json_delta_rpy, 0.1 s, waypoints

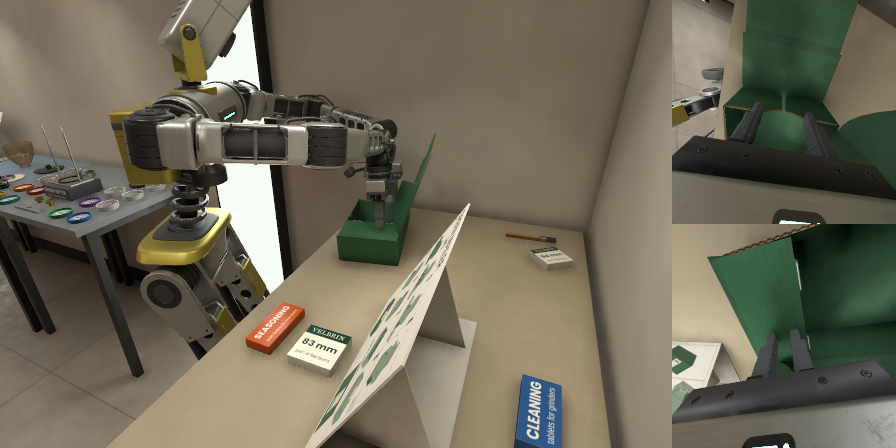R 455 50 103, 4 -17 -98, 21 96 -16, 20. L 470 251 90, 0 0 -100, 97 -23 0, 56. Base. Camera 419 -877 548, -8 90 -43, 100 7 -4

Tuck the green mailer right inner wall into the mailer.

{"right": {"position": {"x": -2.5, "y": -23.6, "z": -2.1}, "rotation": {"roll": -1.8, "pitch": 0.8, "yaw": -0.1}, "grip": 0.54}, "left": {"position": {"x": -0.3, "y": 0.6, "z": -12.7}, "rotation": {"roll": 0.3, "pitch": 1.1, "yaw": 0.0}}}
